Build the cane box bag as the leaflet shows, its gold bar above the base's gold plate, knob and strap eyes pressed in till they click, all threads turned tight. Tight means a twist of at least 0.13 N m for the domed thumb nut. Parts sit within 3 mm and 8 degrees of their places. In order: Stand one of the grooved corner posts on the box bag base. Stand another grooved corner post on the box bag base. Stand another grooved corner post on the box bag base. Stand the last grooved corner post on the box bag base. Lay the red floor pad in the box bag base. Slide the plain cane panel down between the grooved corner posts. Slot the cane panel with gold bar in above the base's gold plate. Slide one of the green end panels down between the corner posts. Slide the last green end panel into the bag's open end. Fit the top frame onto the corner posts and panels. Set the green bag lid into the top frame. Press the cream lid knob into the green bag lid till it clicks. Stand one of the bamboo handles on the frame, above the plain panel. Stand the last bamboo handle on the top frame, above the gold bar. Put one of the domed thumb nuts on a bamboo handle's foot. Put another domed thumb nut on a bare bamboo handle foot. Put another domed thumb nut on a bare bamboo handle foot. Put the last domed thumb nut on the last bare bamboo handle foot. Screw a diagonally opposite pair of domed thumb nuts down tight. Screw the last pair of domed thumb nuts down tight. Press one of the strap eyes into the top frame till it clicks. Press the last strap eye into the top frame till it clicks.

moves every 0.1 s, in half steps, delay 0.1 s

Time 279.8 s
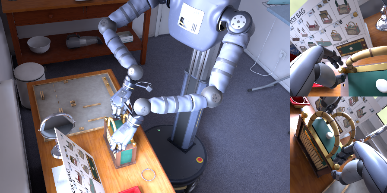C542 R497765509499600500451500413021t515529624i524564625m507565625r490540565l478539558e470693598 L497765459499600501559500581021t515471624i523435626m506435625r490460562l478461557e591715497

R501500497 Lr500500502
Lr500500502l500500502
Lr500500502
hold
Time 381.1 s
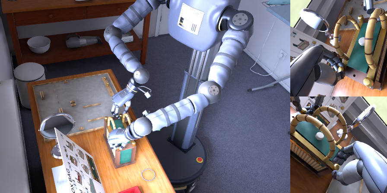C542 R497765509500600501421500438020t514529624i524564625m506564625r490540561l478540555e478703594 L497765459500600500594500465007t516464624i524441626m506443625r490457556l478458551e587697482

R501500502497486499500r500500502l500500502
R502500499499498498500r500500502l500500502
Rr500500502
Ri500501501r500500502l500500502
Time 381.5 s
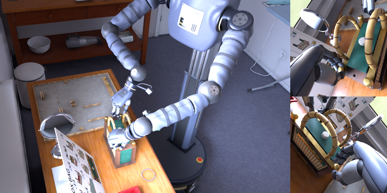C542 R498765509500600500425500434020t514529624i524564625m506564625r491540564l478539558e476702596 L497765459500600500594500465007t516464624i524441626m506443625r490457556l478458551e587697482

Rr500500502
hold
Ri500502500l501500501 Lt500477490m499511495
hold
Ri500502500
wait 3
R500500500500502500500
hold
hold
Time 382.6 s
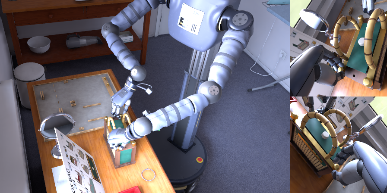C542 R498765509500600500425500434021t514529624i524565625m506564625r491540566l479539560e477702596 L497765459500600500594500465007t515464624i524441626m505443625r490457556l478458551e587697482

Rt501504501i500496501m500495500
Ri500496500
Rt500504500i500494500m500495500 Lt499477490
Rt500506500i500493500m500495500
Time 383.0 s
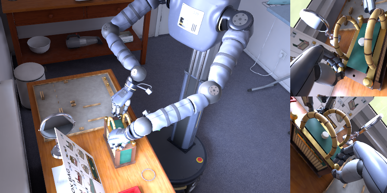C542 R498765509500600500425500434014t515532625i524560626m506560626r491540566l479539560e477702596 L497765459500600500594500465007t515464624i524441626m505443625r490457556l478458551e587697482

Rt500501500i500494500m500499500
Rt500506498i500497498m500497498
R503500501t502517494i498493497m500492496r499500498l500500498
Rt502523492i498491496m500489495r500500497l500500497
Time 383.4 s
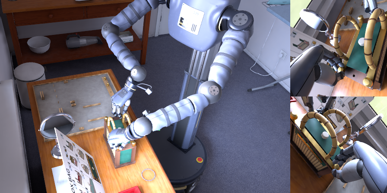C542 R498765509500600500425500434009t515534624i524558625m506559625r490540565l479539559e477702596 L497765459500600500594500465007t515464624i524441626m505443625r490457556l478458551e587697482

Rt502521492i498490496r500500497
Rm499489495r500500497l501500497
Rr500500497
Rm499488495r500500497l501501498
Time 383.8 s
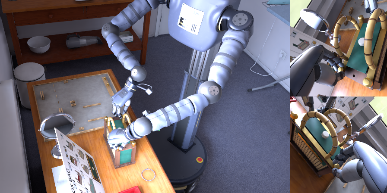C542 R498765509500600500425500434008t515535624i524557625m506559625r490540561l479539555e477702596 L497765459500600500594500465007t514464624i524441626m505443625r490457556l478458551e587697482

Rr500500497l500500498
hold
Rm500489495r500501498l500500498
R499496503
hold
Rt502521492i497489496m499488494r499501499l500501499
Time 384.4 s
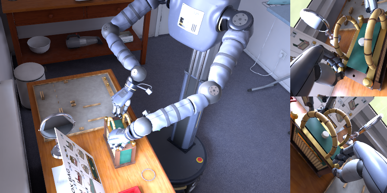C542 R498765509500600500425500434008t516535624i524557625m506558626r491541558l479540552e477702596 L497765459500600500594500465007t514464624i524441626m505443625r490457556l478458551e587697482

Rt502523491i497488496
Rt502524490i497488495m499487493r499501499l500501499
R501498502500504500500t503528488i497485494m500485493r500501499l500501499
R501498502500526500500
R501498502500550500500t502525490i497488495m500487494r500501499e530518470
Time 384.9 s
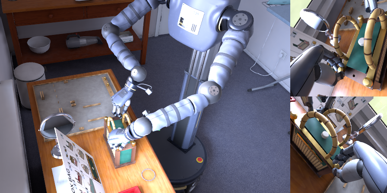C542 R497765509500600500420500440008t515535624i525557625m507558626r490542556l478541551e478704595 L497765459500600500594500465007t514464624i524441626m505443625r490457556l478458551e587697482

R503498501500560500500t502521492i497490496m499488494r500501499
R501498502500562500500t504523491i497490496m498487493
R501498502500562500500t507525490i497489496m498484492
R501498502500564500500t508528488i497487495m499483491e545516459
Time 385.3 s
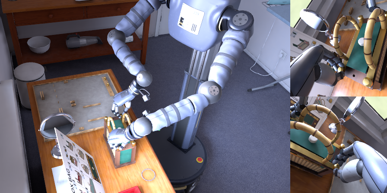C542 R498765509500600499402500482008t512535624i524556625m506560626r490543556l478542551e487709587 L497765459500600500594500465007t514464624i524441626m505443625r490457556l478458551e587697482

R499498503503564501500 Lt499478491i498515494
R501498502503558501500
R502498504500536500500t510528488m496482491
hold
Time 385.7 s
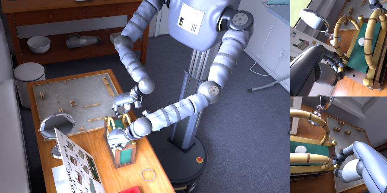C542 R498765509500600500402500521007t511535624i525554625m509561626r490543556l478542551e496711580 L497765459500600500594500465006t514464624i525442625m505443625r490457556l478458551e587697482

Rt511529487i497490495m496480490
hold
R501498502i496489495m502485493
Rt504524489i495485494m504492496
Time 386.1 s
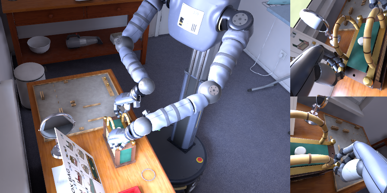C542 R498765509500600499402500522000t518550619i525555625m504544618r490543556l478542551e496711579 L497765460500600500594500465006t514464624i526442625m505444625r490457556l478458551e587697482

Rt500511495m501501502
Rt501511495m500500501
Rt501513494i496486495m500499500
Rt501511495i496488496m500500501r500500501l500500501
Rt499499500i498496498m501508503r500499504l500500503
R498504505t498484503i499506500m501517505r500498508l501498507
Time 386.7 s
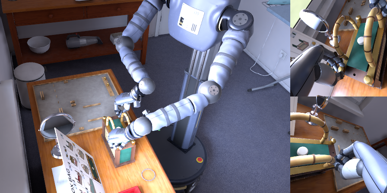C542 R498765509500600499402500522000t517551620i524555625m505544620r490543556l478542551e496711579 L497765460500600500594500465006t514464624i526442625m505444625r490457556l478458551e587697482

Rt497478504i501511501r500499505l500498504 Lt501478491i495515494
R496504506503484501500m501516505l500499502
R496506506503452501500i499508500m501516505r500500502l500500502
R496506506500426500500t500496501i499505500m500515505
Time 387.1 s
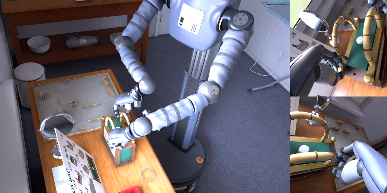C542 R498764509500600500401500513015t515530623i526564626m506556622r490541562l478540556e493710582 L497765460500600500594500465006t514464624i525441626m505444625r490457556l478458551e587697482

R495508504500416500500i498502500m500515505r500500502e434478554
R494508502502414499500t501500500i498500499m501514504r500500502l501500501e433468552
R496508502501414497500t500501500i499498499m501514504e438466555
R499508498499430498500i500498500m502514504r500499501e453472544
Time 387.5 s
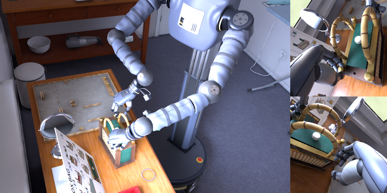C542 R497764510499600500411499455021t515528624i523567625m505561623r490541565l479540559e480704593 L498765459500600499594499466007t514464624i524441626m505444625r490457556l478458551e587697482

R503508497499460498500m502515505l500500501
Rm502516505
Rm502516505
hold
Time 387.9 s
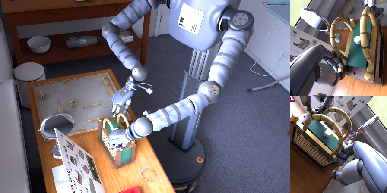C542 R498764510499600500424499435021t515529624i523565625m506563624r490540566l479539560e477702595 L498765459500600499594500466007t514465624i524442625m505444625r490457556l478458551e587697482

R497504499m502515505
R496498500
R495492498
R497488497i501500500
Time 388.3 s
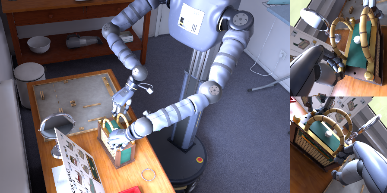C542 R498764510499600500424499435025t515529624i523565625m508572628r490540566l479540560e476702596 L497765459500600500594500466007t515465624i524442626m505444625r490457556l478458551e587697482

R499484498m499503500
R500484500m499499499
R501488502m499492498 Lt500477491i497516493m501508495
R501494502i500501500m499489497
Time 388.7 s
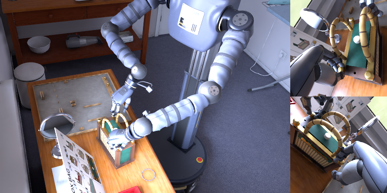C542 R498761509500600500425500434026t515529624i524564625m507576628r490540566l479540560e476701596 L497765459500600500594500466007t515465624i524442626m505444625r490457556l478458551e587697482

L500498504500500500500
hold
hold
Rm500499500
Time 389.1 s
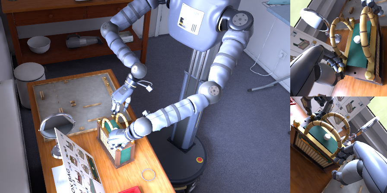C542 R498761509500600500425500434021t515529624i524564625m506565625r490540566l479540560e476701596 L497765459500600500594500466006t515465624i525442625m506444625r490457556l478458551e587697482

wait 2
Ri500502500 Li495516493m500507496
hold
Ri500502501
hold
R498500501
R484500498499490498500
R466498497499480498500i501501500
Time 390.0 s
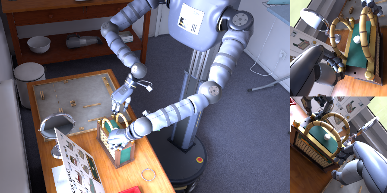C542 R496761509500600500427500432020t515529624i523564626m506565625r490540566l479540560e475700597 L497765459500600500594500466007t515465624i523441625m505444625r490457556l478458551e587697482

R455496495500474500500
R457496497500474500500
R474496500499484498500i500499500
hold
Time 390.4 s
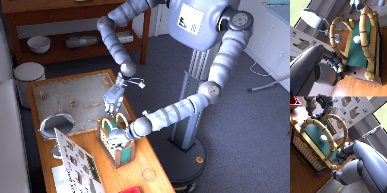C542 R488760509501600500439500421021t515529624i524566626m506565625r490540566l479540560e470696601 L497765459500600500594500466007t515465624i523441625m505444624r490457556l478458551e587697482

R500498500500500500500
hold
R500500500 Lt499476491
R501506502
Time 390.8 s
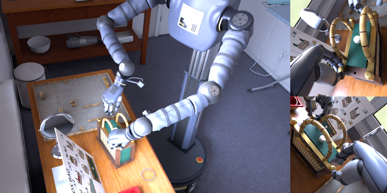C542 R488760508501600500439500421021t515529624i524565626m506565625r490540566l479540560e470696601 L497765459500600500594500466007t515465624i523441625m505444624r490457556l478458551e587697482

R502510504501500502500
R502514504
R501516502
R501516502e501500497
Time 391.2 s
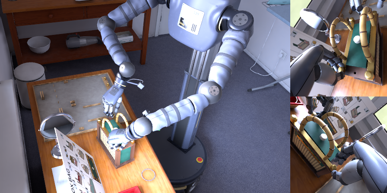C542 R488763509500600500439500421021t515529624i524565626m506565625r490540566l479540560e471697601 L497765459500600500594500466007t515465624i523441625m505444625r490457556l478458551e587697482

R501514502
R500510500
R502508499
R502504499 Lt498477490m501507497
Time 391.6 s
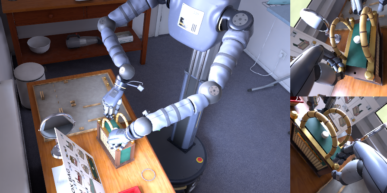C542 R488765509500600500439500421021t515529624i524564626m506565625r490540566l479540560e471697601 L497765459500600500594500466007t515465624i523441625m505444625r490457556l478458551e587697482

Ri500501500
Ri500502500
hold
Rt500502500i500498500m500497500
Rt500504500i500496500m500495500
Rm500495500
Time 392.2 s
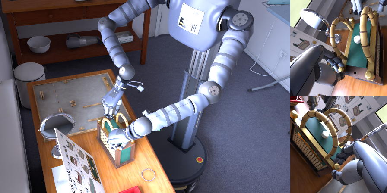C542 R488766509500600500439500421016t515531624i523561625m506562625r490540566l479540560e471697601 L497765459500600500594500466007t515465624i523441625m506444625r490457556l478458551e587697482

Rt500504500i500496500m500495500
Rt500499500i500496500m500499500
R499500503t500502500i500499500m500498499
Rt501512496i499496498m499494497r500500498l500500498
Rt502522492i499491496m499490495r500500497
R501500502t502518494i499491497r500500497l501500497
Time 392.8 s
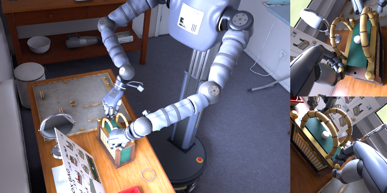C542 R488766509500600500439500421011t515533624i523559625m506559625r490540565l478540559e471697601 L497765459500600500594500466007t515465624i524441625m506444625r490457556l478458551e587697482

Rr500500497
Rt501519493i498489496r500500497l501501498
Rt501522491i498488495m500490495r500500497l500500498
Rt501523491r500500497l500500498
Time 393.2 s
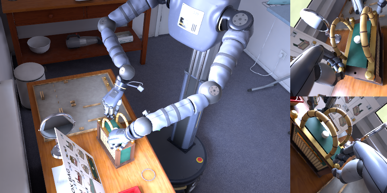C542 R488766509500600500439500421010t516534624i524559625m506558625r490540561l479540555e471698601 L497765459500600500594500466007t515465624i524441625m506444625r490457556l478458551e587697482

R500500500500502500500l500500498
R502500499500522500500t500522491i497487495r500501497l500501498
R503498501500546500500
R502498499500560500500i498489495l500501498
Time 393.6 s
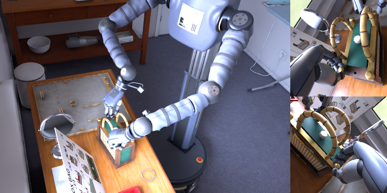C542 R488766509500600500426500433009t514535623i523558625m506559625r490541557l479541553e474700599 L497765459500600500594500466007t515465624i524441625m506444625r490457556l478458551e587697482

R500498500500564500500e535524459
R500498500500562500500t505522492i498491497m499488495r499501499
R500498500500562500500t506519493i498493497m499489495l500501499
R500498500502562499500t508515495i498495498m499490496r500502499
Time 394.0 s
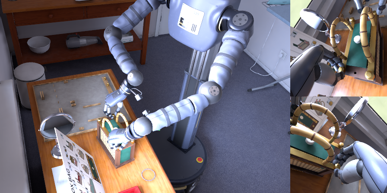C542 R488766508500600499404500474007t509536623i524556624m506560625r490542556l478542551e482706590 L497765459500600500594500466007t515465624i524441625m506444625r490457556l478458551e587697482

R501498502503560501500t509517494i498494498m500489495e540512457 L502498499
R501498502501540502500t511520492m500487494
Rt512521491i498493497m499486493
Rt513521492
